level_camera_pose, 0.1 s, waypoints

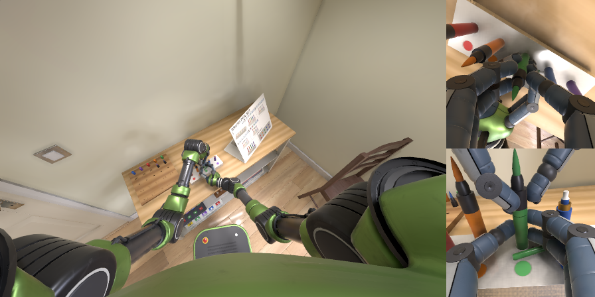R -125 874 427, -59 10 80, 81 0 59, 7, tips 0 -12 145, 12 12 146, -12 13 145. L -125 830 432, -9 99 -11, 50 14 86, 10, tips 0 15 146, 12 -12 147, -12 -13 147. Base. Camera 939, 0 84 54, 100 0 0
R469718357441510580581500559007t500500500i500500500m500500500 L469707358491599489550514586010t500500500i500500500m500500500 B500500500

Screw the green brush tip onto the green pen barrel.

R469719356441510580581500559000t500524487i500483493m500480490 L469708358490599491559514579000t500496498i500503499m500504498
